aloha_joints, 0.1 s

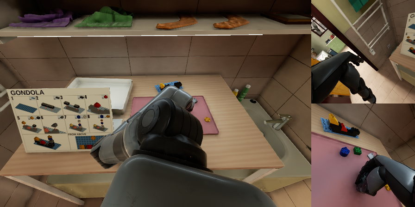R joints 46 1 117 125 -34 -67 -13, 49 -600 24, 0 0 -100, -33 -94 0, 29, tips 16 23 124, 25 68 125, 6 68 125, -13 40 67. L joints 73 58 -46 123 64 -98 72, 552 87 349, 0 0 -100, -100 0 0, 96, tips 17 13 122, 29 -106 123, 6 -107 125, -18 -107 121. Torso joints 677. Base. Head -75 45. Camera 72 -79 595, 19 -69 -70, -96 -27 0
[1.280, 1.018, -0.803, 2.142, 1.115, -1.713, 1.257, 1.00, 0.017, 0.013, 0.122, 0.029, -0.106, 0.123, 0.006, -0.107, 0.125, -0.018, -0.107, 0.121, 0.802, 0.016, 2.046, 2.183, -0.600, -1.172, -0.224, 0.30, 0.016, 0.023, 0.124, 0.025, 0.068, 0.125, 0.006, 0.068, 0.125, -0.013, 0.040, 0.067, 0.677, 0.000, 0.000, 0.000, -1.302, 0.779]

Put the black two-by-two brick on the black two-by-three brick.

[1.282, 1.017, -0.803, 2.141, 1.116, -1.715, 1.257, 1.00, 0.017, 0.013, 0.122, 0.029, -0.106, 0.123, 0.006, -0.107, 0.125, -0.018, -0.107, 0.121, 0.817, 0.048, 2.050, 2.173, -0.607, -1.174, -0.259, 0.12, 0.019, 0.043, 0.118, 0.025, 0.059, 0.122, 0.006, 0.060, 0.122, -0.013, 0.040, 0.064, 0.676, 0.000, 0.000, 0.000, -1.302, 0.779]
